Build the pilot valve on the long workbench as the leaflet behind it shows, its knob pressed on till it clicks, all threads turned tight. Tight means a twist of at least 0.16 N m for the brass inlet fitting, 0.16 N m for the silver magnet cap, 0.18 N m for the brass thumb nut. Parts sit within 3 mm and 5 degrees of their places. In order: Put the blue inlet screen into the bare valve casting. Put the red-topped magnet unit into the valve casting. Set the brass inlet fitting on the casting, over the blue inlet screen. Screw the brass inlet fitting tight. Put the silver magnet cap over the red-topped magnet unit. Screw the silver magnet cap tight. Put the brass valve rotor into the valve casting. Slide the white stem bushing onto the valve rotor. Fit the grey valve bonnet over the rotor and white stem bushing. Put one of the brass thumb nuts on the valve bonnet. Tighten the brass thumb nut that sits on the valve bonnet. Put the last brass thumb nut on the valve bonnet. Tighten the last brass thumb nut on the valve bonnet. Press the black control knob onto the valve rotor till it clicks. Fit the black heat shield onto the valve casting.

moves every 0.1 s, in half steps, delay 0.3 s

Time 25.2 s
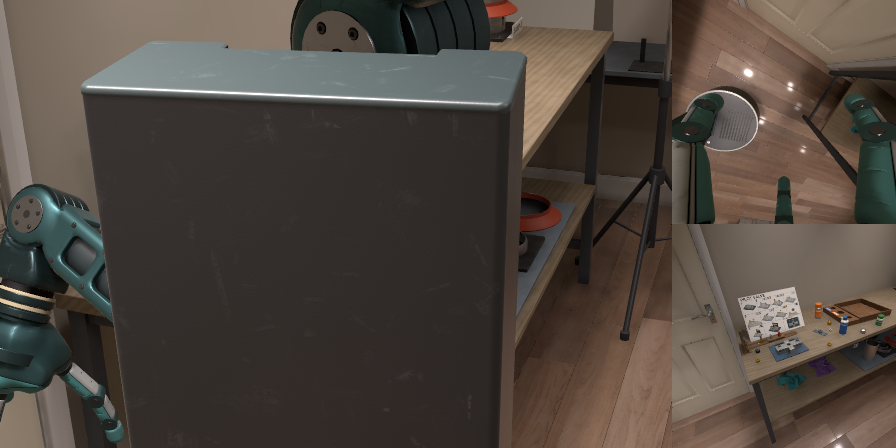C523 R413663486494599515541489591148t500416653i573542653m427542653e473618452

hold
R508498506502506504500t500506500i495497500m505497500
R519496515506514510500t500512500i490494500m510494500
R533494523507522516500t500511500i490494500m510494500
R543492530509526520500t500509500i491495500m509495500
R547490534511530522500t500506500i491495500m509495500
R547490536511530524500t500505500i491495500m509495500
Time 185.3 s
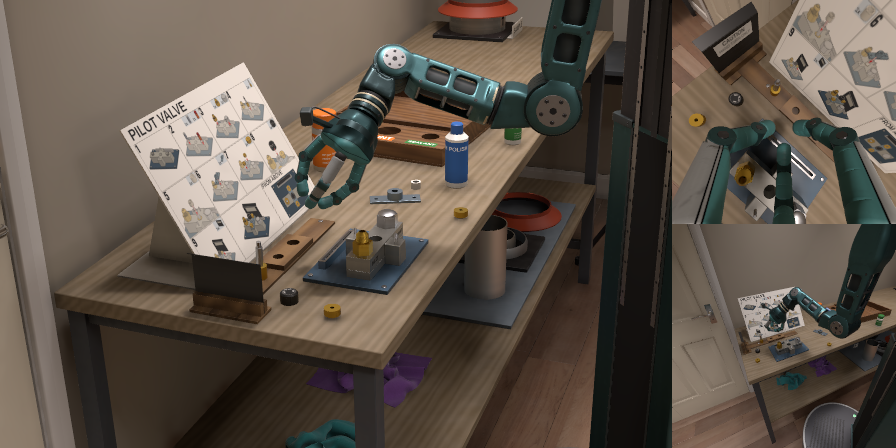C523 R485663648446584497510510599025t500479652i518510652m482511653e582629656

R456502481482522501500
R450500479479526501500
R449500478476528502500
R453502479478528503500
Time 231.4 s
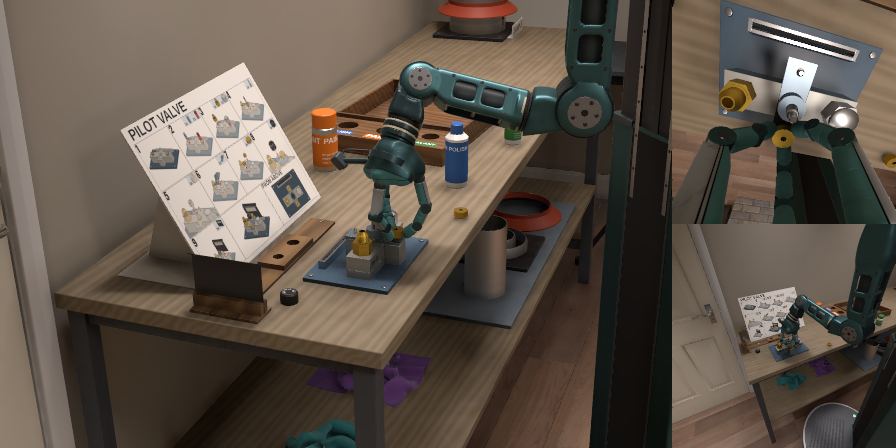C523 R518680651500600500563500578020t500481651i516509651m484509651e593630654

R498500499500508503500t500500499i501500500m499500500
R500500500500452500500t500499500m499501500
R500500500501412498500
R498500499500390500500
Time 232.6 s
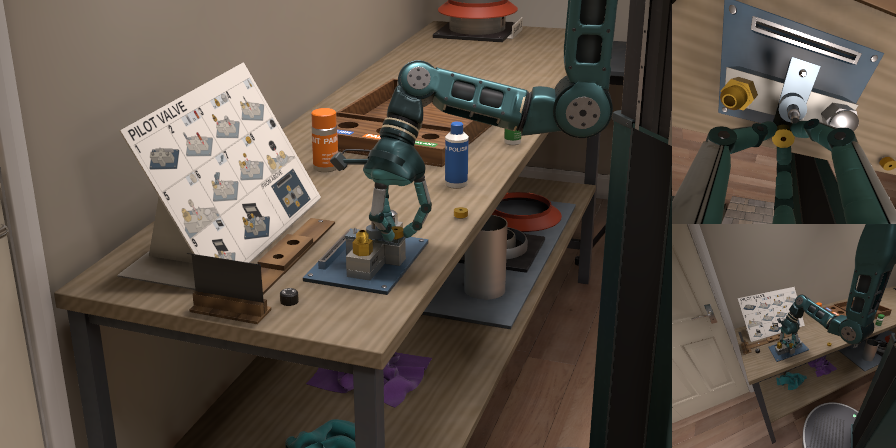C523 R518680651500600500560499580020t500481651i516509651m484509651e593630654

R498500499500522503500t500500499i500500499m499500500
R500500500500462500500t500499500i501500500m499501500
R500500500501418498500
R500500500500392500500
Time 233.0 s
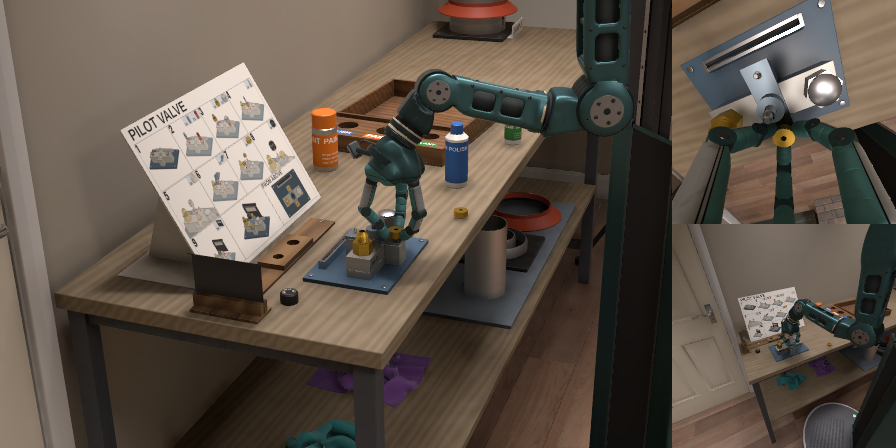C523 R518680651500600500597500525022t500481651i517510652m483510651e600629654

R498500499499390502500t500497501i500500501m500500501
R497498500499424502500t500501500i497499499m502499499
R497498500500472500500t500505498i492495496m508496496
R502500501501536498500t500510496i487492493m513493493
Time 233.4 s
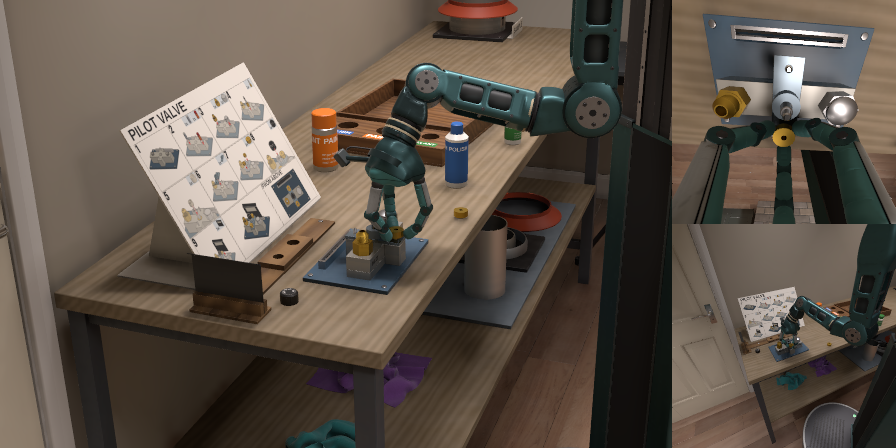C523 R518680651500600500568500573024t500479651i517510652m482510651e596630654

R501500498500584500500m512493494
R501500498500608500500
R501498498500610500500
R498498499500578503500
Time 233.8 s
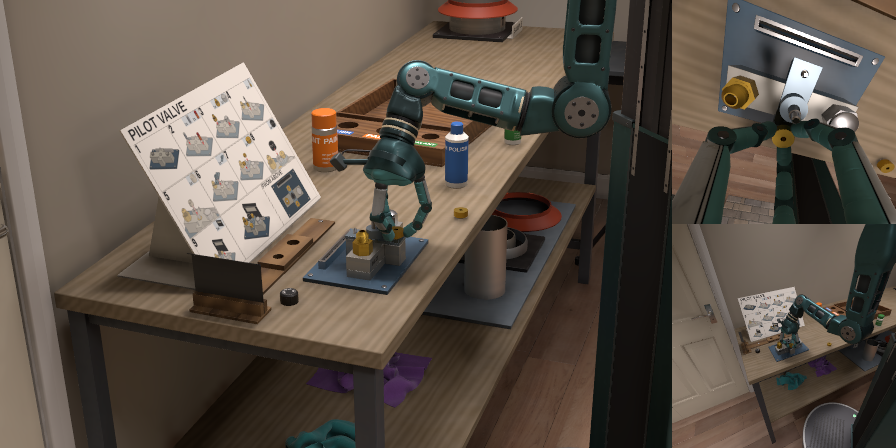C523 R518680651501600500564499577020t500481651i516509651m484509651e592630654

R498498499500536503500m510494495
hold
hold
Rt500505498i491495496m509495496
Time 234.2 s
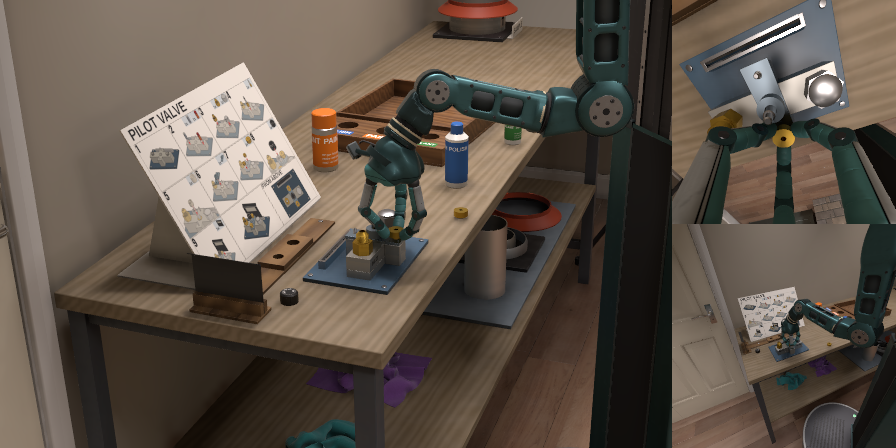C523 R518680651501600500596499527020t500482651i516509651m484509651e600629654

R498498499500492500500t500502499i496498498m504498498
R501500498500456500500t500499500i501500500m499500500
R500500500500418500500t500499500
R500500500500394500500
R498500499500390500500t500498501m499501501
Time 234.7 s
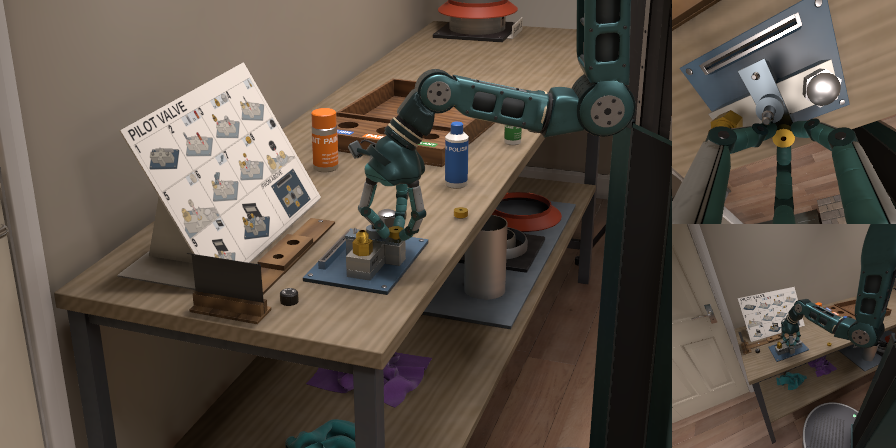C523 R518680651500600500597500524020t500482651i516509651m484509651e600629654

R498500499500424500500t500503499i495497498m505497498
R499498502500472500500t500507498i490494496m510494496
R500500500500536500500t500509497i487493494m513493494
R500500500500584500500t500507497
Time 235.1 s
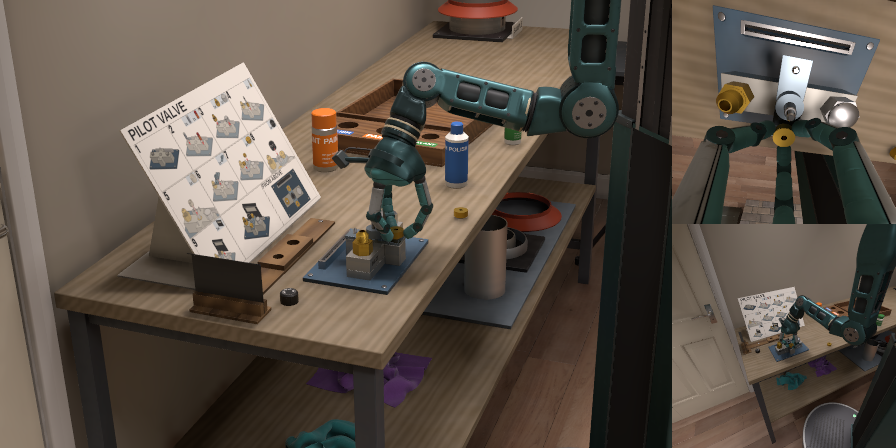C523 R518680651500600500562500579024t500479651i517510651m483510651e593630654

R500500500500608500500
R500500500500608500500t500506497i491495495m509495495
R498498499500576503500t500502499i496498498m504498498
R498498499500532503500t500500501i501500500m499500500
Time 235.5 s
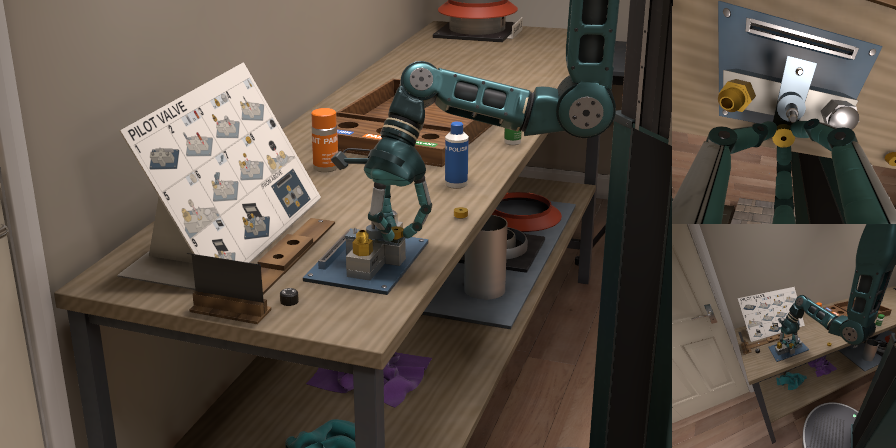C523 R518680651501600500572499570020t500482651i516509651m484509651e595630654

R500500500500472500500t500499500m499501500
R500500500500424500500t500499500i501500500
R500500500500396500500
R498500499500388500500t500498501i502501501m499500501
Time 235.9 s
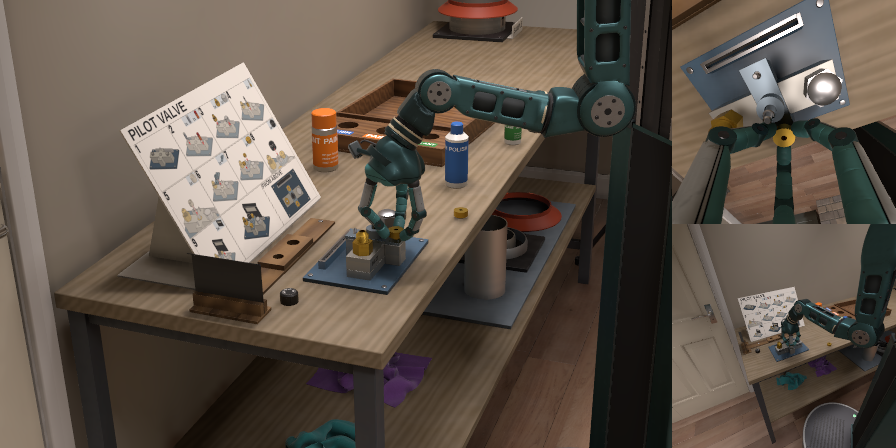C523 R518680651500600500597500525021t500481651i516509651m483510651e601629654

R498500499500416500500t500501500i498499500m501499500
Rt500505498i493496497m507496497
R500500500498522499500t500509496i488493494m512493494
R502500501498576499500m512493494
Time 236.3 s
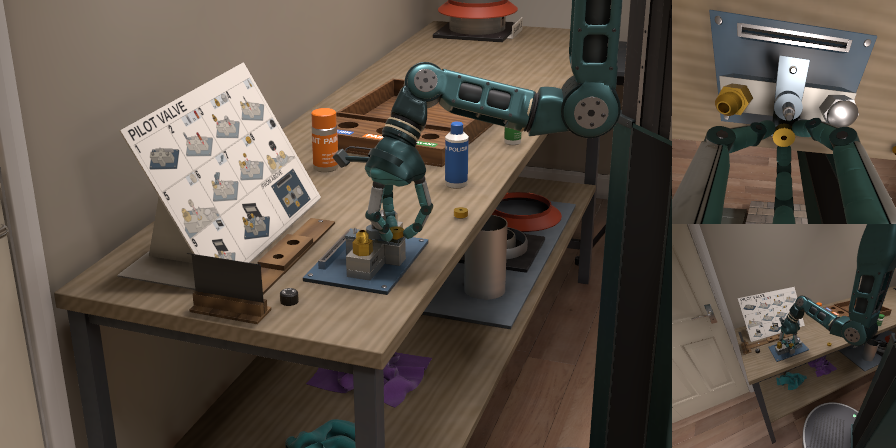C523 R518680651500600501564500577024t500479652i518510652m482510652e594630654

R502498501500606500500t500505498i491495495m510494495
R500498500502612501500i491495496
R498498499502584501500t500503499i496498498m504498498
R500498500500542503500t500501500i500500501m499500500
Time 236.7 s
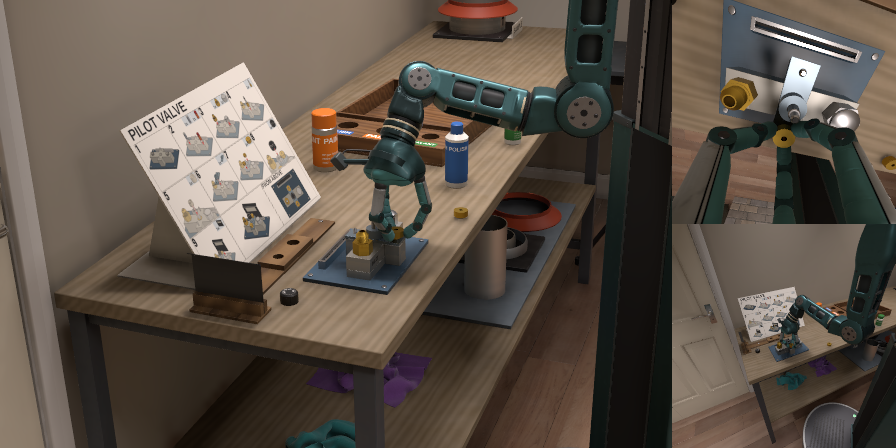C523 R518680651500600500561500579020t500482651i516509651m483510651e594630654

R500498500500484500500t500499500i501500500
R500500500500432500500m499500500
R500500500500400500500
R500500500500388500500
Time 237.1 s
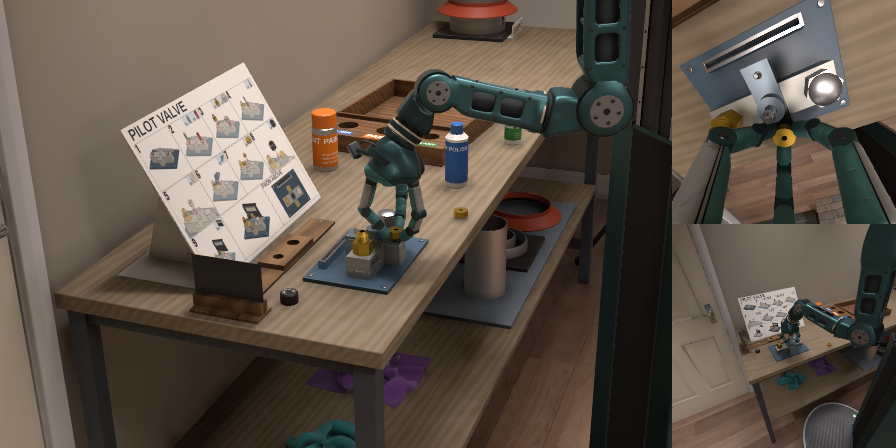C523 R518680651500600500597500525021t500482651i516509651m483510651e600629654

R498500499500408500500t500499501
R497500500499450502500t500503499i494497498m506497498
R499500502500510500500t500507497i489494495m511494495
R502500501500568500500t500509496i487493494m513493494
